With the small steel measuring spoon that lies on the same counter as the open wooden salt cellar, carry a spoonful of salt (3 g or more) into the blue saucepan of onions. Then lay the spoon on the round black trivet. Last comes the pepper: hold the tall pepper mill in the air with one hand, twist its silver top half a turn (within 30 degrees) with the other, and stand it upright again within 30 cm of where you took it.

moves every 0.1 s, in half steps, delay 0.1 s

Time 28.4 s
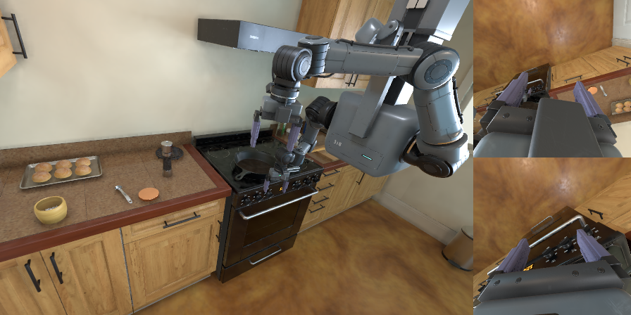C528 R573674491499600499401499486094e626627561 L531562389499600501400499497094e617498398

hold
R500496500 L500496500
R500484500e500484500 L500484500e500484500
R500468500e500466500 L500468500e500466500
R498454499e499458502 L500454500e500458500
R500450500e496458502 L500450500e500458503
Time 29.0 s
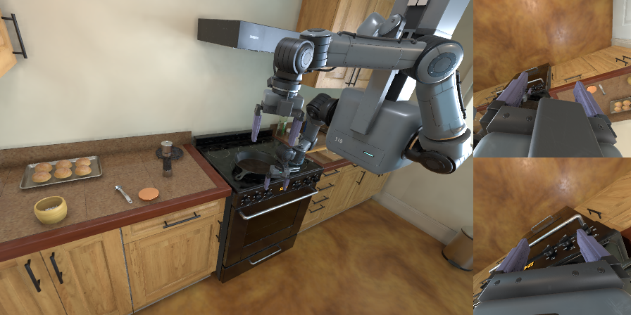C528 R573668491499600499401499486094e626624561 L531557389499600501400499497094e617495398

R500452500e496458502 L500452500e500458503
R500456500e499458502 L500456500e499458502
R500460500e500458500 L500460500e500458500
R500462500e501458498 L500462500e500458500
R500460500e501460498 L500460500e500458500
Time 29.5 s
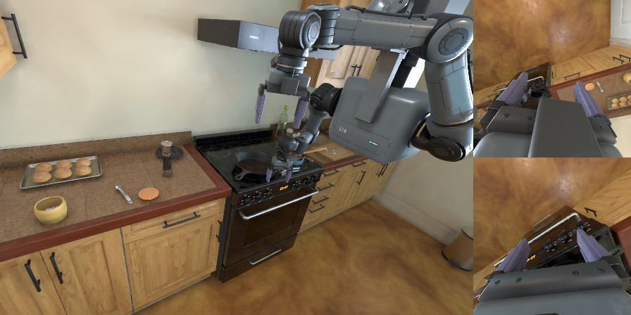C528 R573656491499600499401499486094e625612561 L531545389499600501400499497094e617483398

R500462500e503460500 L500462500e501460498
R500472500e508462496 L500472500e499462494
Re505478496 L500488500e498478496
hold
hold
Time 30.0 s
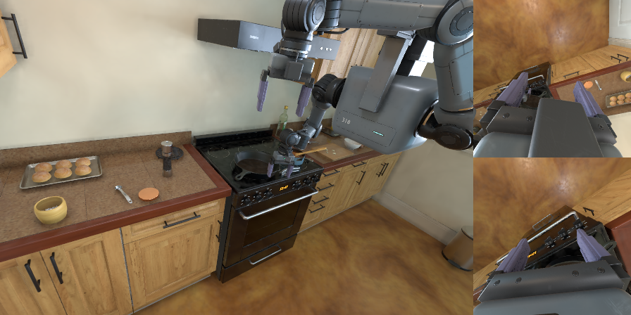C528 R573649491499600499401499486094e626602561 L531538389499600501400499497094e617473398

hold
hold
hold
B502497505
B507491514
B512483525
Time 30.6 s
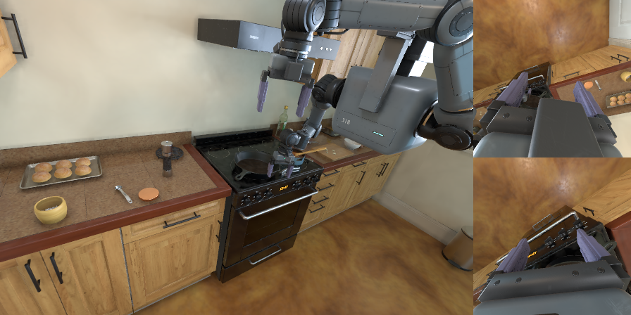C528 R573649491499600499401499485094e625602561 L531538389499600501400499497094e617473398

B518477536
B523471545
B527466554
B530461561
B534457567
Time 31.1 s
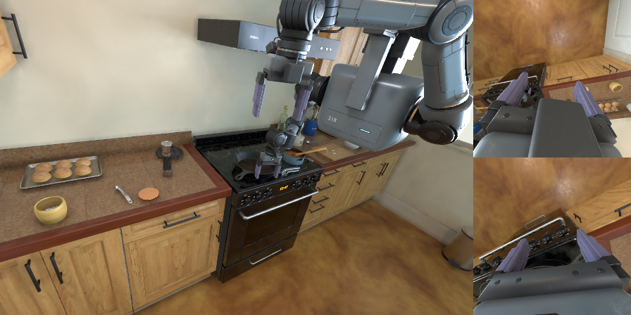C528 R553649485499600499404499471094e595602562 L527538377499600501402499482094e610473399

B537454572
B539453575
B540452577
B540452577
B539453576
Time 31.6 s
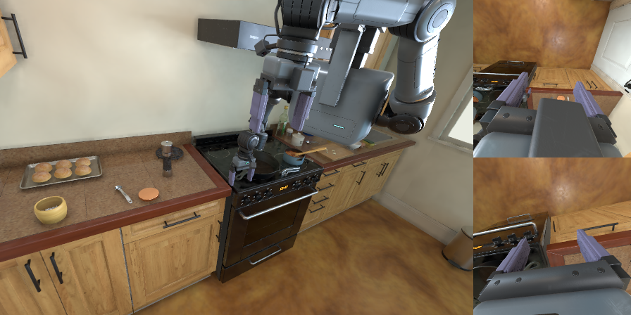C528 R519649466500600499416499446094e538602551 L524538355499600500410499456094e598473399

B537455573
B535458569
B532461563
B528465555
B523470547
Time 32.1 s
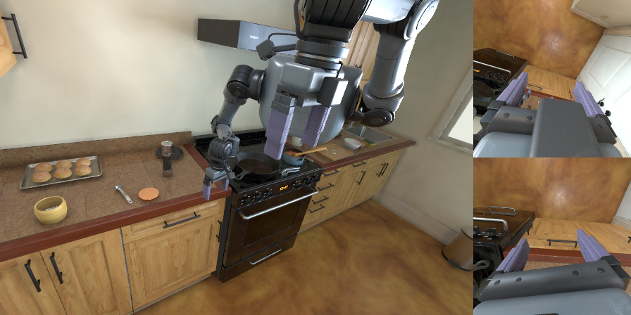C528 R495649441500600499432499426094e488602526 L527538335499600500424499435094e587473395

B518475538
B513482528
B507491517
B501498507
hold
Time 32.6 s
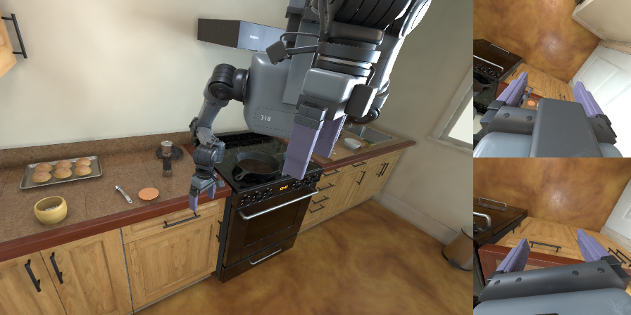C528 R483649423500600499445499417094e467602509 L531537323499600500435499424094e583473393

hold
hold
hold
hold
R490502503502494501460
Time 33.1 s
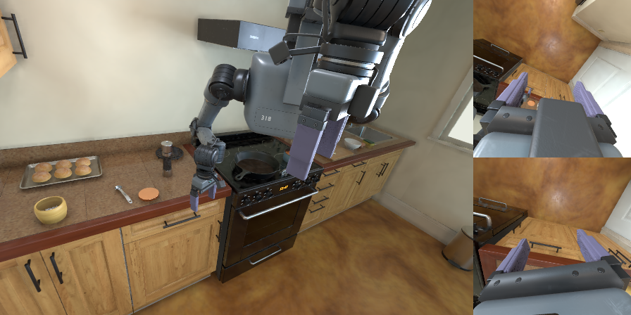C528 R484649423500600499445499417094e468602509 L532538324499600500435499424094e583473393

R480504508502484501460
R469508512502476501460
R461512516503470502500
R454512516505466504500
R452510515505464504460
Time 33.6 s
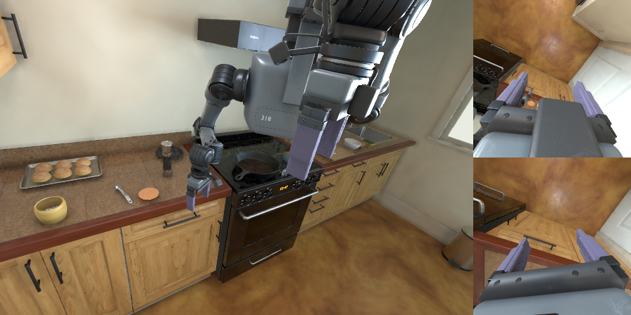C528 R478650426499600500460500408084e472602512 L532538324499600500435499424094e583473393

R454512516505464504466
R454512516505464504500
R454512516506464505500
R454512516506466505500
R455510514506466505500
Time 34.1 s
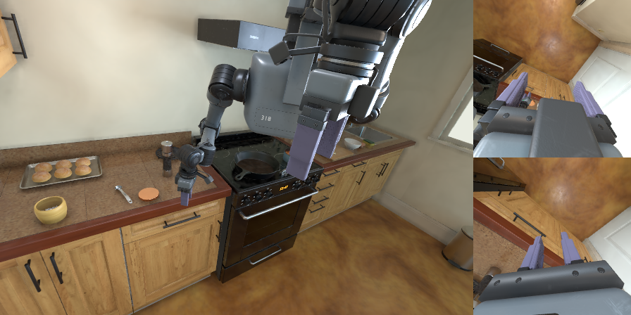C528 R465654430496600505493504400036e479603513 L532538324499600500435499424094e583473393

R458510514508464503500
R457510516508464503500
R457510516508466503500
R458510514509466504500
R458508514509464504500
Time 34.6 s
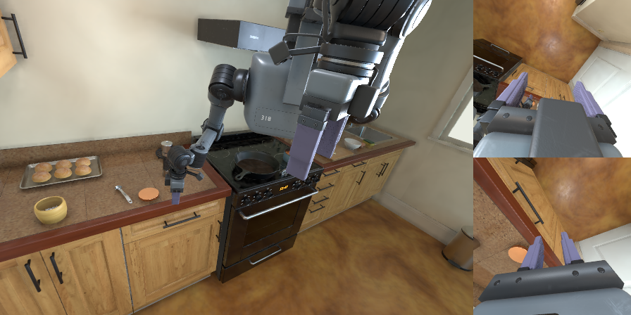C528 R453657434491599509526511404036e483604512 L532538324499600500435499424094e583473393

R459510515510464503500
R462510515512466501500
R461508513512468504500
R461508513512468504500
R462508515513466502500
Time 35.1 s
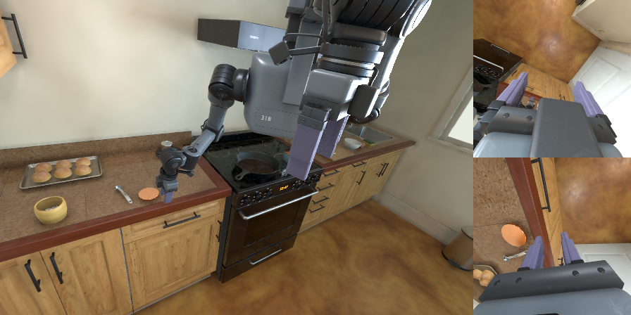C528 R442659438484598515555521420036e482605511 L532537324499600500435499424094e583473393

R463508513513466502500
R463508513516466502500
R463508513516468502500
R465506511514468501500
R466506513517468500500
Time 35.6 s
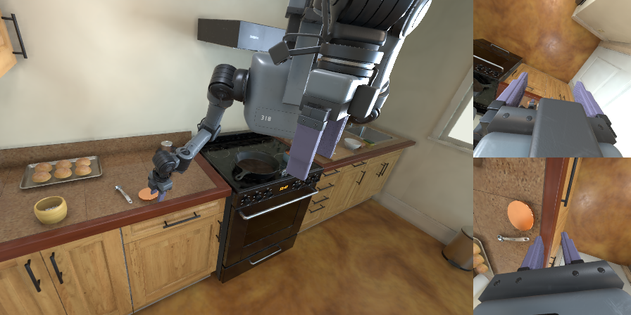C528 R431662442477595522577532445036e478604511 L532537324499600500435499424094e583473393

R466508513517470500500
R466506513517470500500
R469506512519470501500
R469506512520470500500
R469506512520470500500
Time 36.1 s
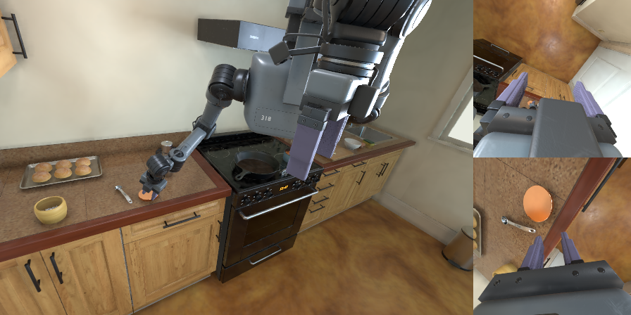C528 R422663445468590530589539477036e471602512 L532538324499600500435499424094e583473393

R470506510521470498500
R469504512521472498500
R470504510521472498500
R473504510524472498500
R473504510524474498500
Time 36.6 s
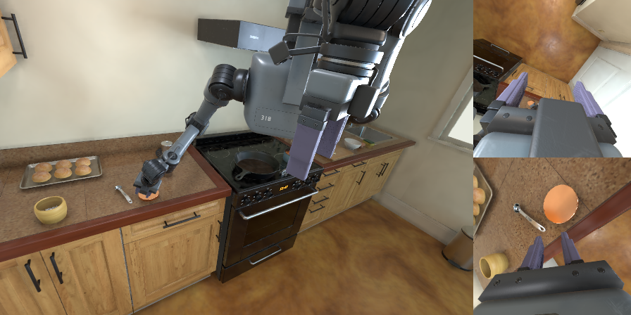C528 R413665448460584538592539510036e462599511 L532538324499600500435499424094e583473393

R471504509524474498500
R473504510524474498500
R474504508525476496500
R477504508527476497500
R475502507527476497500
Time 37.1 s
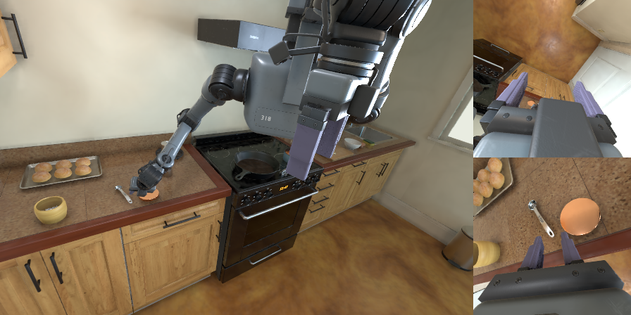C528 R406666451452575546586530541036e452595509 L532538324499600500435499424094e583473393

R475502507528478496500
R477502508528478496500
R477502508528478496500
R477502511528480496500
R481502509525482496500
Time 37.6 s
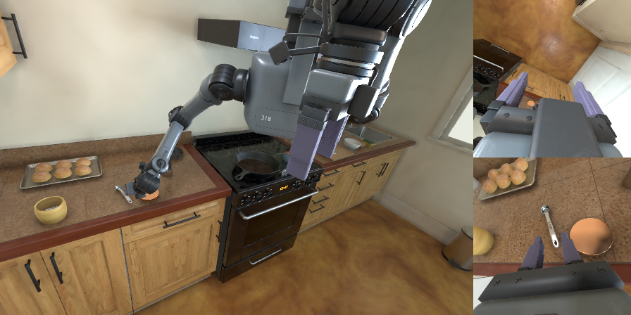C528 R399667453443563553575513565036e443591504 L532538324499600500435499424094e583473393

R485500507520486497500
R490500507513492499500
R495500504506496499500
hold
hold
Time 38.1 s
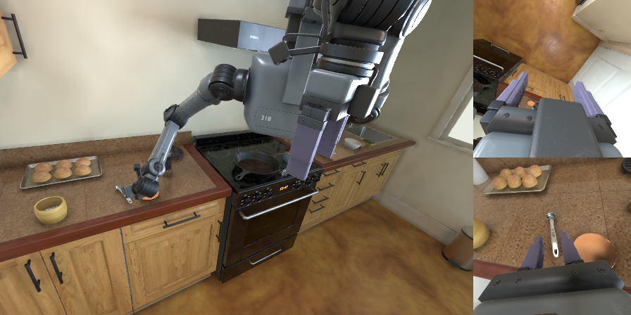C528 R396667455438556556567500574036e439589501 L532538324499600500435499424094e583473393

hold
hold
R494514505
R486532512
R481544516500502500500
R480546518
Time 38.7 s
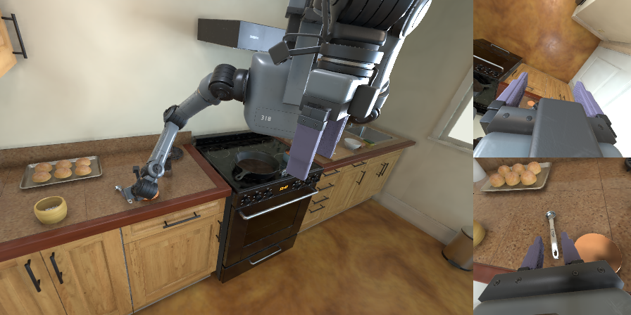C528 R394672457439556556567500574036e439590501 L532538324499600500435499424094e583473393

R484542515
R487536511
R493528507
R495522504
hold
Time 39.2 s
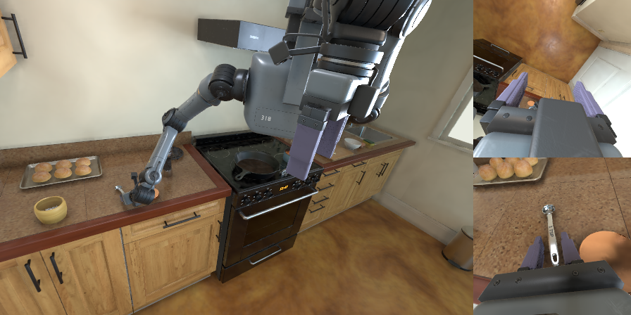C528 R390682460439556556568500574036e439593497 L532537324499600500435499424094e583473393

hold
R499506502498500499464
hold
hold
hold
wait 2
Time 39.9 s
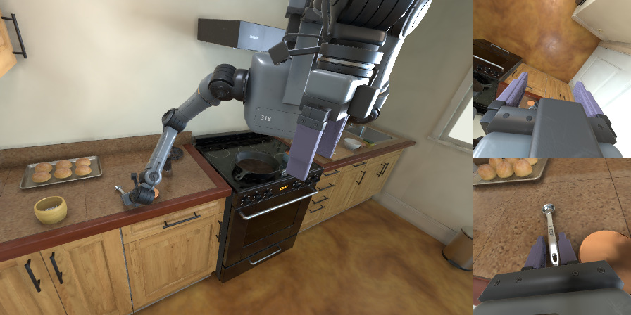C528 R390682460439556556568500574021e439593496 L532538324499600500435499424094e583473393

hold
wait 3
R500486503
R499462502
R496438499
R490428490500496497500
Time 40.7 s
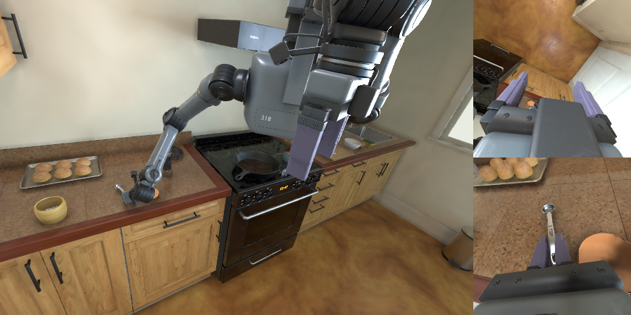C528 R390678460439556556568500574016e439591499 L532538324499600500435499424094e583474393

R478432469494490491500
R463440446492486484500
R450448429490480480500
R442456421488478479500
R439460421486476478500
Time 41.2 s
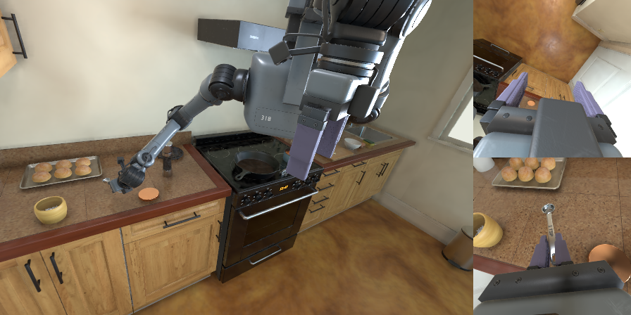C528 R382661449441566546559497581016e444592504 L532537324499600500435499424094e583473393

R437462420486476478500
R436462421486476478500
R436462421486476478500
R437464427488478479500
R441468435489480482500
